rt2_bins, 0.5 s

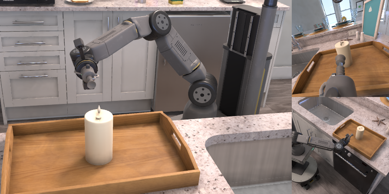R 630 145 161, 30 95 0, 95 -30 0, 40. Base. Camera 1032 1002 605, -51 -74 -45, -84 54 5

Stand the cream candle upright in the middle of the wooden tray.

1 128 128 128 128 128 128 0 128 128 128
